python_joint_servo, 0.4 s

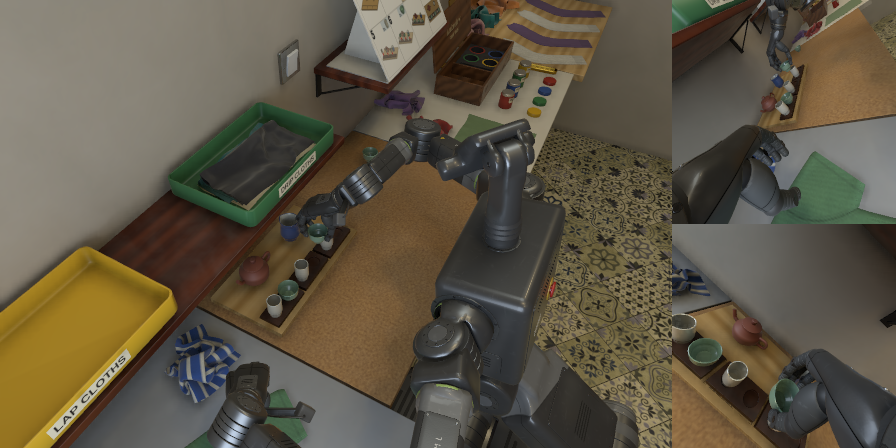R joints 92 29 -77 119 50 -93 75, 484 -34 118, 3 1 -100, 99 16 3, 42, tips 15 19 124, 21 74 126, 4 78 126, -13 72 122, -27 73 109. L joints 70 108 -63 117 132 -56 -57, 349 393 124, 6 -8 -99, -56 82 -10, 46, tips 15 -16 124, 21 -77 125, 4 -78 125, -13 -78 122, -28 -80 109. Torso joints 175. Base. Camera 13 690 1047, 35 -60 -72, -87 -49 0
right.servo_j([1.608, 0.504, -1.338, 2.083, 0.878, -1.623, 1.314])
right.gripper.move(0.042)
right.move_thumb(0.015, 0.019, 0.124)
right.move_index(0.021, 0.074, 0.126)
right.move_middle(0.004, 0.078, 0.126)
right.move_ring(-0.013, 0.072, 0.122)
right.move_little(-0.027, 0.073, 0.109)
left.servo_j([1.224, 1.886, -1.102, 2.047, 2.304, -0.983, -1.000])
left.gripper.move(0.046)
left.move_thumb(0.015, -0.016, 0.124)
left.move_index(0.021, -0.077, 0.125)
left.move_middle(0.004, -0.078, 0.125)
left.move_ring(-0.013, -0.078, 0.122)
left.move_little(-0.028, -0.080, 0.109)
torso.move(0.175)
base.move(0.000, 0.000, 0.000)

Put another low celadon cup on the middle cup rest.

right.servo_j([1.582, 0.427, -1.368, 2.037, 0.824, -1.623, 1.345])
right.gripper.move(0.027)
right.move_thumb(0.015, 0.023, 0.124)
right.move_index(0.020, 0.073, 0.125)
right.move_middle(0.005, 0.076, 0.125)
right.move_ring(-0.013, 0.071, 0.122)
left.servo_j([1.224, 1.886, -1.101, 2.048, 2.304, -0.983, -0.999])
left.move_thumb(0.015, -0.017, 0.124)
left.move_middle(0.004, -0.077, 0.125)
